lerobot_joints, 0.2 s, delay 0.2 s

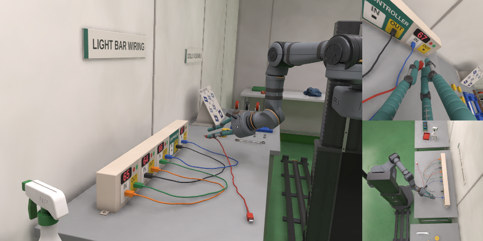R joints 45 99 85 97 -7 -80 112, -193 -548 87, -37 -84 -40, -16 -36 92, 20. Torso joints 820. Base. Camera 1197 -297 442, -94 -27 -21, -28 96 4
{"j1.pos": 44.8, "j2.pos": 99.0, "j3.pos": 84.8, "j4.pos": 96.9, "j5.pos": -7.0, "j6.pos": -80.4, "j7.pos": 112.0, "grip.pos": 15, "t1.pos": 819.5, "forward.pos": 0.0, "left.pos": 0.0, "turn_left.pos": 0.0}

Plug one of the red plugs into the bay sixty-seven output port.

{"j1.pos": 68.7, "j2.pos": 80.5, "j3.pos": 90.4, "j4.pos": 76.6, "j5.pos": -39.5, "j6.pos": -69.2, "j7.pos": 120.9, "grip.pos": 8, "t1.pos": 819.5, "forward.pos": 0.0, "left.pos": 0.0, "turn_left.pos": 0.0}
